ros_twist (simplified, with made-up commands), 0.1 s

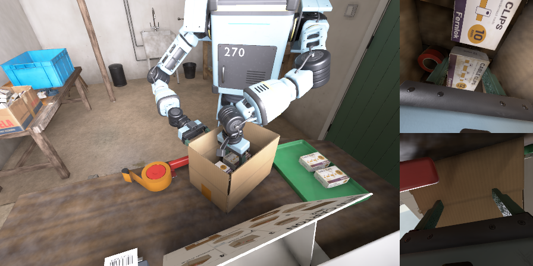R 461 -81 91, 48 85 -21, -87 49 1, 100. L 486 40 64, -18 11 -98, -50 -87 0, 65. Base. Camera 1029 84 586, -76 -26 -59, -31 95 -2

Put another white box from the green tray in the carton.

right_twist: {linear: {x: 0.000, y: 0.000, z: 0.000}, angular: {x: 0.00, y: 0.00, z: 0.00}}
right_gripper: {position: 0.100}
left_twist: {linear: {x: 0.000, y: 0.000, z: -0.007}, angular: {x: 0.00, y: 0.00, z: 0.00}}
left_gripper: {position: 0.080}
cmd_vel: {linear: {x: 0.000, y: 0.000}, angular: {z: 0.00}}
